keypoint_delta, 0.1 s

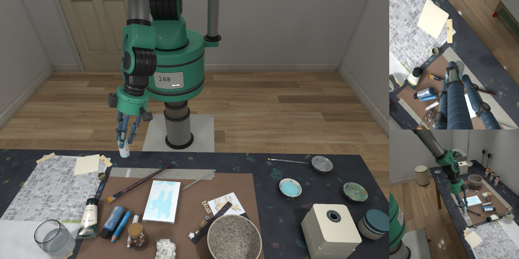R -266 609 607, -33 93 -17, 3 19 98, 33. Camera 750, -2 68 73, 100 2 0

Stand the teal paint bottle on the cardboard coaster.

R445501510504502508497496481
